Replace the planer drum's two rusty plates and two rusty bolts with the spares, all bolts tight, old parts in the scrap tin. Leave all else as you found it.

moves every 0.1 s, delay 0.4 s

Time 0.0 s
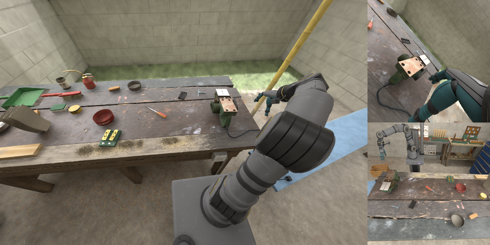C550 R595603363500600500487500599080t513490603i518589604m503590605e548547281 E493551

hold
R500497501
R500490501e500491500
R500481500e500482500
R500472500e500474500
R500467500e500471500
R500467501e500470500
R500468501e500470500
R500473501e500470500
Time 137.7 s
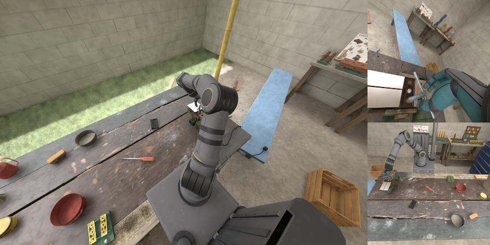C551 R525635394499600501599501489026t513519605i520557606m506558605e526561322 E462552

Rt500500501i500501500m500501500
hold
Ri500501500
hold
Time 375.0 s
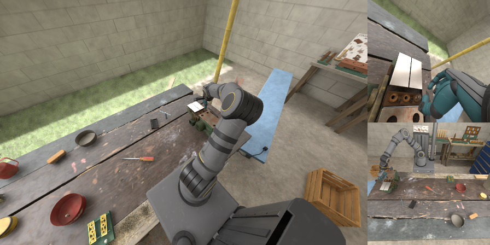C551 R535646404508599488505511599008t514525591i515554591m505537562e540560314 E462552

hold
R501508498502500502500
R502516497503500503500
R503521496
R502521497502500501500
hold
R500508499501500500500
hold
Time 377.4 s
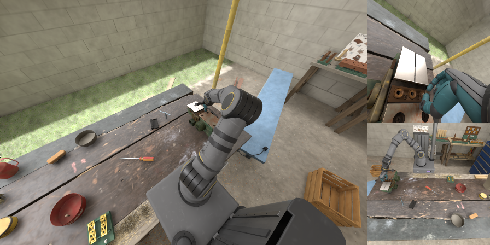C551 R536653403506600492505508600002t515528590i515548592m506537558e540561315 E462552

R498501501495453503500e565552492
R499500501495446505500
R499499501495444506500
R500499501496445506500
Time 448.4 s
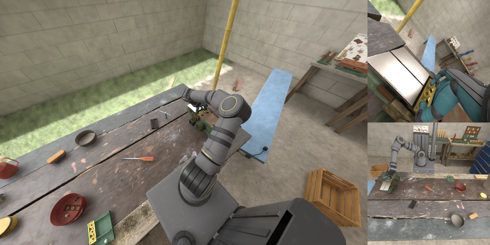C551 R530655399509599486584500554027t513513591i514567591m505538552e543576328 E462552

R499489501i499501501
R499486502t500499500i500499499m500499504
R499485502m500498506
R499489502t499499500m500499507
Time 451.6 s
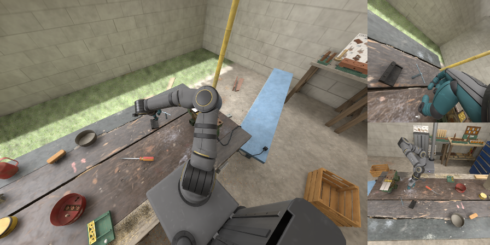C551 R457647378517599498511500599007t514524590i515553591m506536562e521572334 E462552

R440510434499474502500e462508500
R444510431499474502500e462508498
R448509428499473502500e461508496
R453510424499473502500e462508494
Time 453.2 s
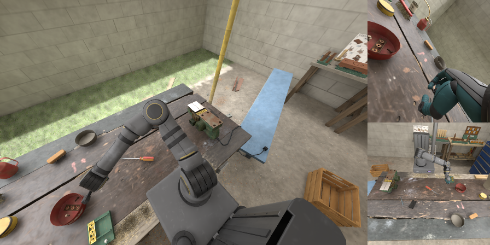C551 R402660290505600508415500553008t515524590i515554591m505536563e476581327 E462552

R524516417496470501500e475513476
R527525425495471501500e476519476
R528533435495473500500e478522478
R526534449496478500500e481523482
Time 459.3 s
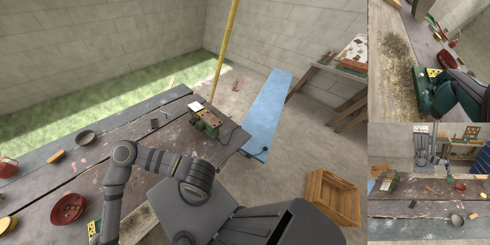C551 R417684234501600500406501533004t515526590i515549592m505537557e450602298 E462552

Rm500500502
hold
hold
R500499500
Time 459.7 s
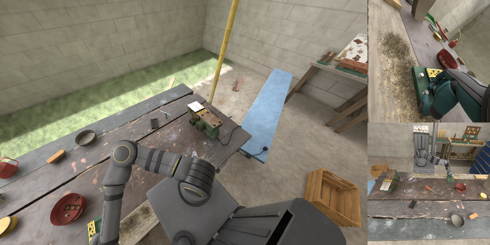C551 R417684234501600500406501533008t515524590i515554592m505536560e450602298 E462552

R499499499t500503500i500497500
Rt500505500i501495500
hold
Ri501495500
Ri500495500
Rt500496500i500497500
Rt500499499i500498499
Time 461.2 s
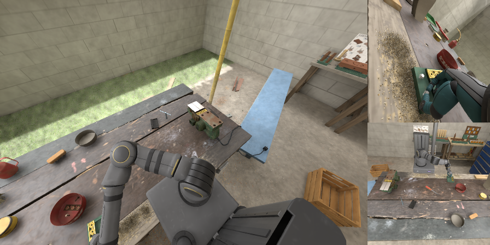C551 R416683233501600500406501533002t515527590i516547592m506537559e450602298 E462552

R501498501
R501489501
R500477502
R496468509499499501500
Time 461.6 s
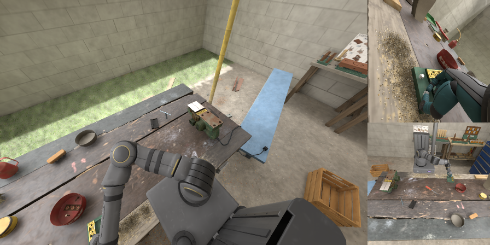C551 R416683233501600500406501533002t515527590i515547592m506537557e450602298 E462552

R492464517498498501500e512481526
R487465527496497501500
R484468534496497500500
R483471539495497500500
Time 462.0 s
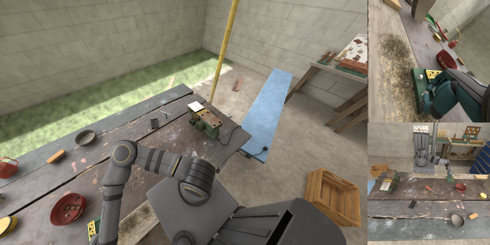C551 R416681233501600500406501533002t515527590i515547592m506537556e450601298 E462552

R483475543496497500500
R484480546496498500500
R485485548496499500500e531493539
R487489550496501500500
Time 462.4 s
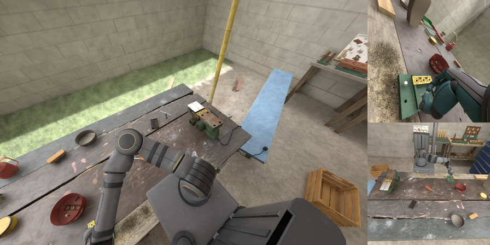C551 R413671239500600497405501531002t515527590i515547591m506537556e454595307 E462552

R488492551496502501500
R491493552496503501500
R492493553497503501500
R494493553497504500500e534499526
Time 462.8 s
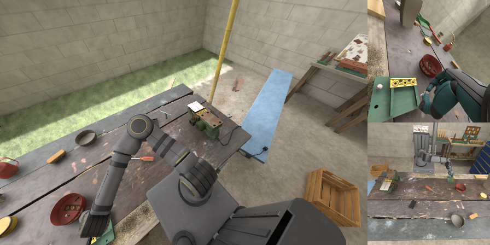C551 R408665252500600493404502528002t515527590i515547591m506537556e463591319 E462552

R496494553497505500500i500498499
R498494553497505500500
R500494553497505501500m500500501
R502493553498506501500
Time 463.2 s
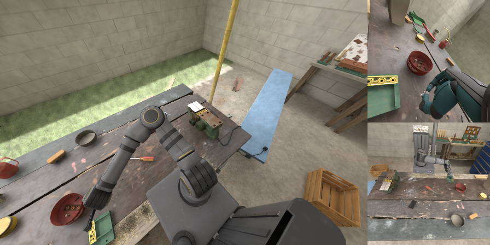C551 R404663267500599489405503530002t515527590i515547591m506537556e472590329 E462552

R504493553498506501500
R506493553498506500500
R508494552498506500500
R510494552498507500500e534501511
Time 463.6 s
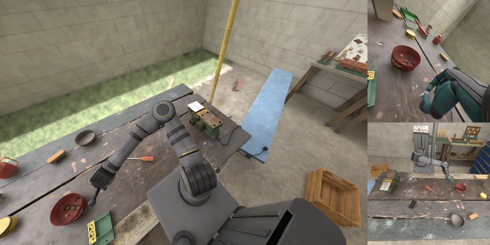C551 R403660283499599486406504535002t515527590i515547592m506537556e483589335 E462552

R511494551498507500500
R513494551498507501500
R514494551498507501500
R517494550498507501500
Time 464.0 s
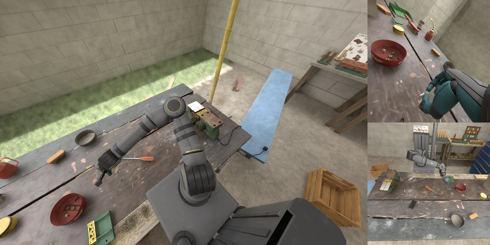C551 R404659298497599483409504540002t515527590i515547592m506536557e493588340 E462552

R518493550498508500500
R520494549499508500500e533499501
R521494548499508500500e532503501
R523494547499508500500e533503500
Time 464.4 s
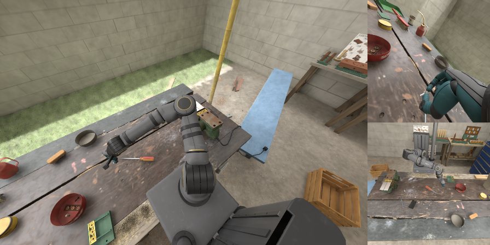C551 R407657313496598481412505547002t515527590i515547592m506536557e503589342 E462552

R525494547498507500500
R527494546498507501500
R528494545498507501500
R530493543498508501500
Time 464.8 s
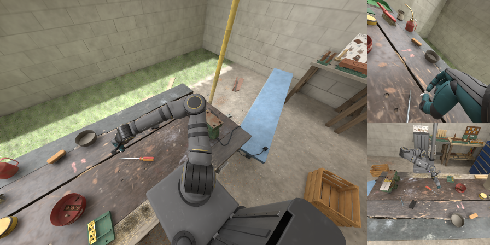C551 R412655328494598480416505554002t515527590i515547592m506536557e513588343 E462552

R531493542499508500500e531504494
R532493541499508500500e530504493
R533494540499508501500
R535495539498508501500
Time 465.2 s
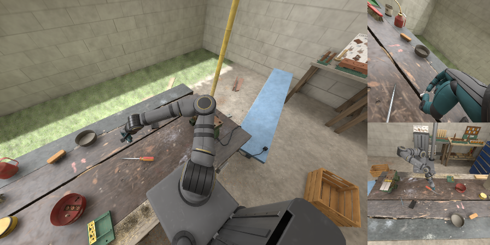C551 R420654342491597479420506560002t515527590i515547592m506536557e523589342 E462552

R537494538498507501500
R538494536498507501500
R540494535498507501500e529507488
R541494533498507501500e527508488
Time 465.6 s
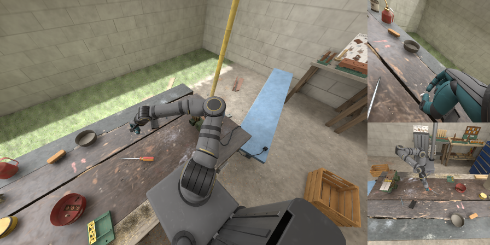C551 R429652355489597478425506566002t515527590i515547592m506536557e532590340 E462552

R542494532498507501500e527509487
R543494530498507501500e526508486
R543494529499507501500e525507485
R544494527499506501500e524508485
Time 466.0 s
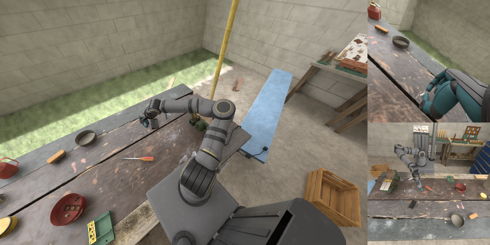C551 R440650366486596477430507571002t515527590i515547592m506536557e541591337 E462552

R546494526498506501500e524510484
R547494524498506501500
R547494522498506501500
R548494520498505501500
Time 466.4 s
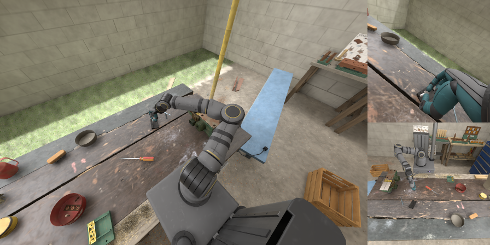C551 R452648375483596476436507576002t515527590i515547592m506536557e549593333 E462552

R548494519498504501500
R549494517498504502500e518513484
R549494516498504502500
R550494514498503502500
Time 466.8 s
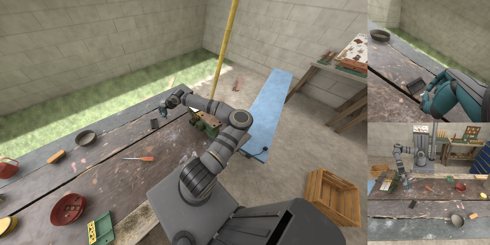C551 R466646383480595476441508580002t515527590i515547592m506537557e556596328 E462552

R550495512497502502500
R551495510497501502500
R551496509497501502500
R552497507497500503500e510513488
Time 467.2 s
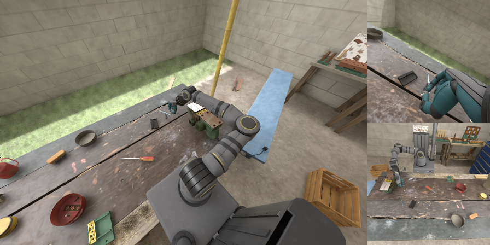C551 R481645389477594475444508582002t515527590i515547592m506536557e562599323 E462552

R549498505497499503500e509513488
R537499503497499502500e506511492
hold
hold
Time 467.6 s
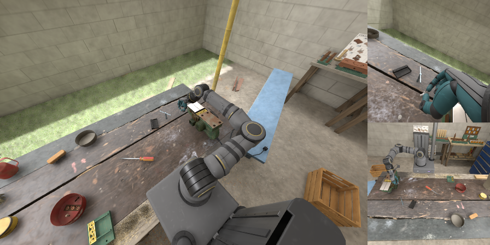C551 R496643392475593473445509583002t515527590i515547592m506536557e566602318 E462552

hold
hold
hold
hold
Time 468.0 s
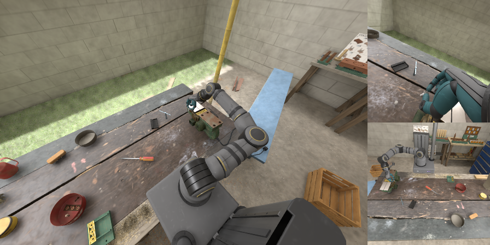C551 R508642393472591470445510583002t515527590i515547592m506536557e568605315 E462552

hold
R498501500
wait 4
R515501501499498502500
R529502503497496503500
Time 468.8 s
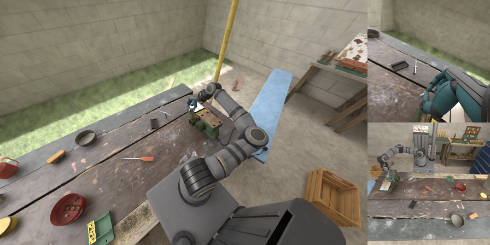C551 R509643393473591470445511583002t515527590i515547592m506537557e568605315 E462552

R540504508496495504500
R540506512496494503500
R531511512497495502500t499503499
R520515509498496501500i500497499
R510514505i501497499m500500499
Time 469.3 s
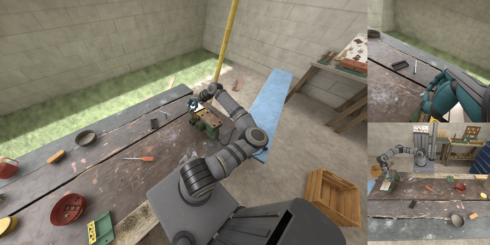C551 R512643394472591469443511582002t515527590i515547592m506537557e568606315 E462552

hold
hold
hold
Rt501503499m500500501
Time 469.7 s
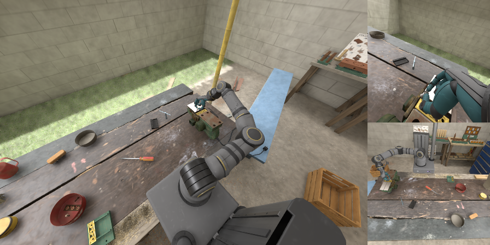C551 R522645397471589464439512578002t514527590i515547592m506537557e567609318 E462552

hold
hold
hold
hold
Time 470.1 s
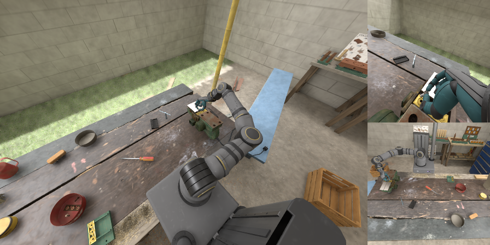C551 R524648397471588463438512577002t513527590i516547592m506536556e566610319 E462552

hold
R500504499504500496500e504502495
R500508499508499492500e507501491
R501510498508499492500
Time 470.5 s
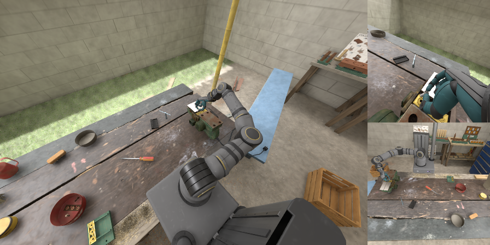C551 R524648397471588463438512577002t514527590i516547592m506537557e566610319 E462552

R501509499
R500508499
R500506500
R500504500
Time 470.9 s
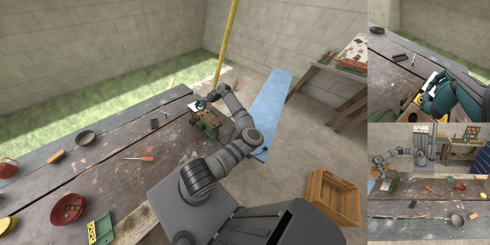C551 R524649397475591467438512578002t514527590i516547592m506537557e567610318 E462552

R501503501
R502502502
R501502502501500499500
R499500500505499494500
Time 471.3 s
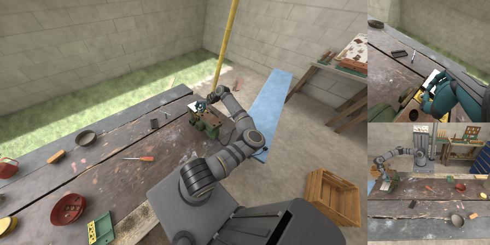C551 R524652397478593470438511578002t514527590i516547592m506537557e568610316 E462552

R497499498510498488500
R495498497514497483500
R494499496516496480500e507483486
R494499496516496480500
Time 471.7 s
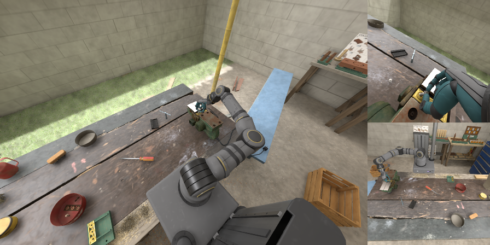C551 R525652397479593470438511578002t514527590i516547592m506537557e568611316 E462552

R494500495515496480500
R496499496511497485500
R498500496
hold
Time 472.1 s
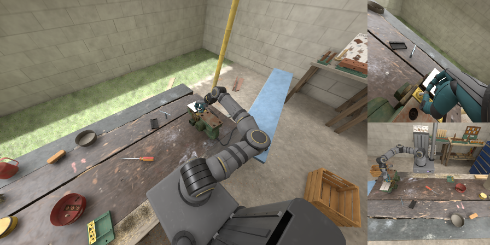C551 R524652397496598483438510577002t514527590i516547592m506537557e570606313 E462552

hold
hold
Rt502503499
hold
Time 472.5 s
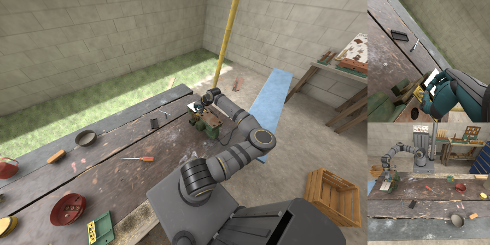C551 R524652396511599495437511577002t514527590i516547592m506537557e571601310 E462552

hold
hold
R499501501
hold
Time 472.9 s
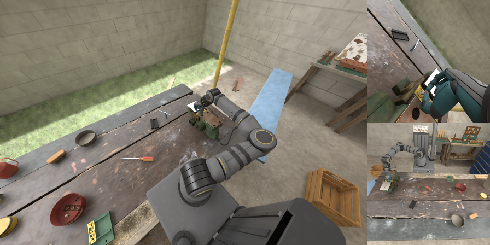C551 R524652396511599495437511577002t515527590i516547592m506537557e571601309 E462552

hold
R499501500
hold
hold
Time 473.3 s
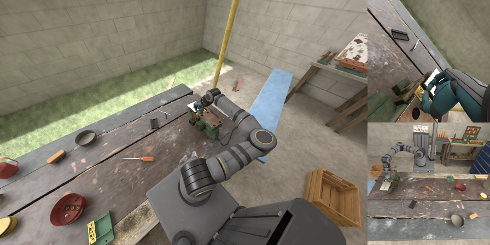C551 R524652396511599495437511577002t515527590i516547592m506537557e571601309 E462552

hold
hold
R500501500
hold
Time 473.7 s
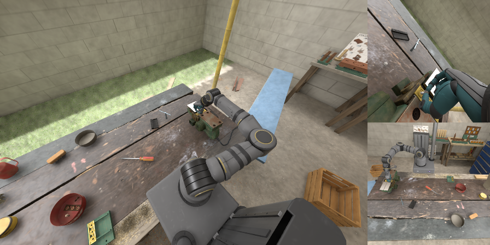C551 R524652396511599495437511577002t515527590i516547592m506537557e571601309 E462552

R500502500
hold
hold
hold
R500501500502515498500e500491497
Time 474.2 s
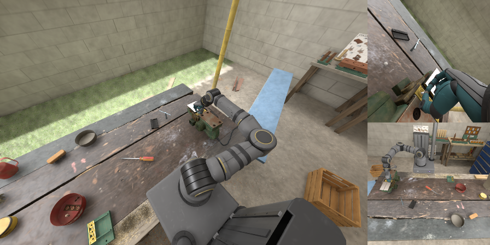C551 R524653396511599495437511577002t515527590i516547592m506537557e571601309 E462552

R500501501503531496500
R500501500504544495500
R500501500504549494500e488464505
R500501500505551494500
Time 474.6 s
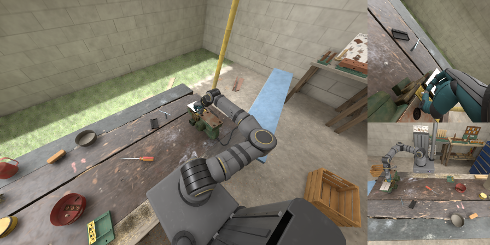C551 R524653396511599495437511577002t515527590i516547592m506537557e571601309 E462552

R500501501505552494500e480475520
R501501501505553494500
R501500501505550494500t500502499m500500499
R500500501505538495500t500501500i500499500m500500499
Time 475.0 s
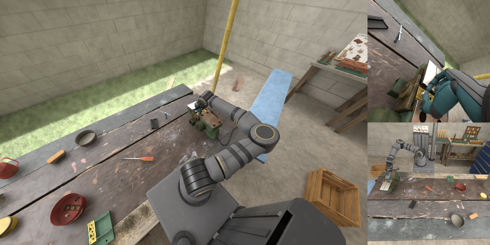C551 R524653396514599492474511596002t515527590i516547592m506537557e569593309 E462552

R499500500503523496500t500499500i500501500m500500501
R499500500t500498500m500500501
Rt500497500i500502500
Rt500497500i500503500
